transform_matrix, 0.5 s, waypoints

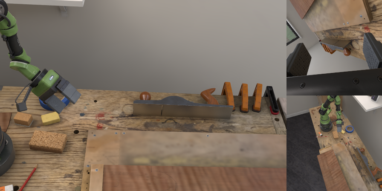R 250 -115 1077, 35 -68 -64, -18 62 -76, 94. Camera -149 -812 1868, 52 49 -70, 72 -70 4
matrix: -0.917 -0.183 0.353 0.250 -0.387 0.618 -0.684 -0.115 -0.093 -0.765 -0.638 1.077; gripper: 0.094

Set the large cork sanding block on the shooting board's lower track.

matrix: -0.162 -0.929 0.332 0.224 -0.659 -0.149 -0.738 -0.098 0.735 -0.338 -0.588 0.992
